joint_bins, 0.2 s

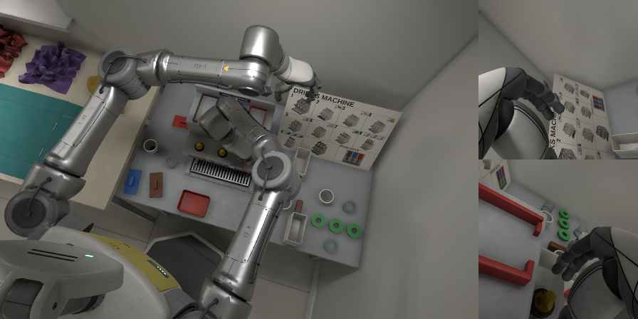R joints 91 13 -103 64 -94 98 -25, 594 -16 190, 0 -3 -100, 4 -100 3, 62, tips 12 12 134, 26 90 136, 7 90 135, -11 43 71. L joints 93 30 -60 83 80 -71 24, 715 -93 519, 0 0 -100, -65 76 0, 67, tips 12 -9 134, 26 -92 136, 7 -93 135, -11 -44 71. Torso joints 781. Base. Camera 258 -215 1271, 27 19 -94, 56 -83 0

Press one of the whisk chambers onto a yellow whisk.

132 136 130 138 131 131 131 152 128 128 128 128 128 128 128 128 128 128 128 128 128 128 128 128 128 128 128 164 128 128 128 128 128 128 128 128 128 128 128 128 128 128 128 128
